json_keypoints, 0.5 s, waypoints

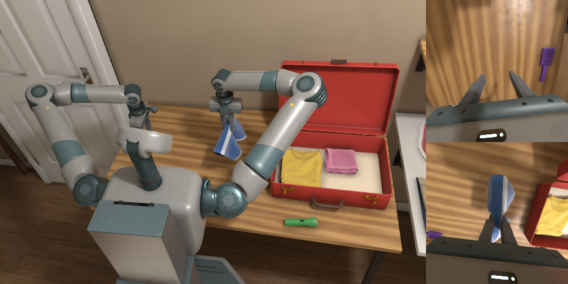R 497 -171 978, 0 0 -100, -7 -100 0, 19. L 494 209 912, 0 0 -100, -100 3 0, 70. Base. Camera -578 -393 2050, 67 19 -72, 15 -98 -11
{"right": {"points": [497.7, -170.6, 1098.4, 498.4, -151.7, 978.3, 495.8, -190.2, 978.4]}, "left": {"points": [493.6, 208.0, 1032.3, 448.5, 209.9, 912.3, 538.9, 207.3, 912.3]}, "base": [0.0, 0.0, 0.000]}

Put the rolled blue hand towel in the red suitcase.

{"right": {"points": [497.5, -174.8, 1120.8, 498.3, -157.0, 1000.7, 495.7, -193.1, 1000.8]}, "left": {"points": [493.6, 208.1, 1032.4, 448.4, 210.0, 912.4, 538.9, 207.4, 912.4]}}
